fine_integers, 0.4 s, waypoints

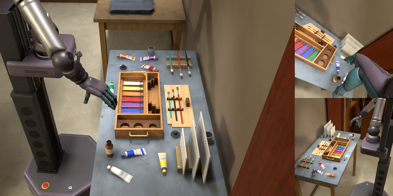R 353 -294 252, 0 0 -100, 100 0 0, 96, tips 15 -12 123, 21 106 124, 4 106 125, -13 107 122, -28 104 102. Base. Camera 592 -1196 1108, -4 74 -67, 100 7 2
35333,-29398,25247,-22216,-22208,-15,9600,1495,-1203,12307,2112,10562,12425,394,10631,12533,-1255,10666,12164,-2815,10434,10224,0,0,0

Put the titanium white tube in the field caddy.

35534,-29528,25149,-22194,-22194,-10,9600,1492,-1200,12307,2112,10562,12425,393,10631,12533,-1256,10666,12164,-2815,10434,10224,3942,-7166,834
